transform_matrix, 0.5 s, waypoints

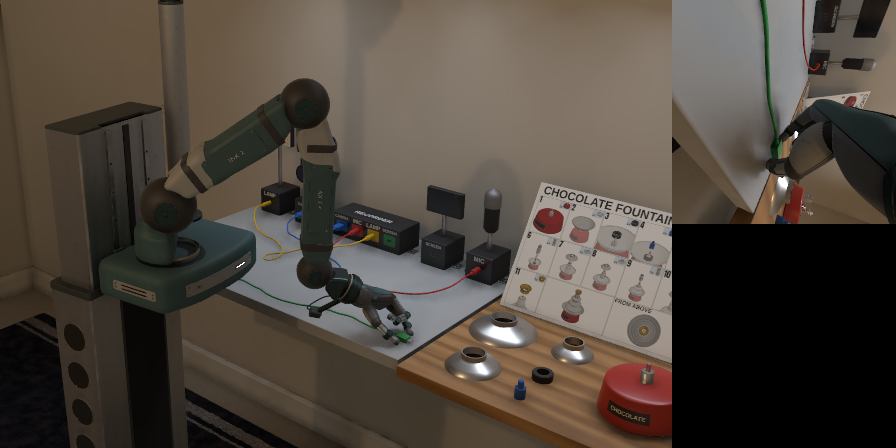R 455 271 13, 75 -10 -66, 15 99 2, 19, tips 15 23 124, 15 71 126, 6 44 75. Base. Camera 1240 -1264 946, -49 79 -37, 85 53 1
matrix: -0.649 0.147 0.747 0.455 0.111 0.989 -0.098 0.271 -0.753 0.020 -0.658 0.013; gripper: 0.019; thumb: 0.015 0.023 0.124; index: 0.015 0.071 0.126; middle: 0.006 0.044 0.075
base: 0.000 0.000 0.000

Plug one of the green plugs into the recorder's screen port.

matrix: -0.649 0.146 0.747 0.456 0.111 0.989 -0.097 0.271 -0.753 0.020 -0.658 0.013; gripper: 0.007; thumb: 0.015 0.030 0.124; index: 0.015 0.059 0.126
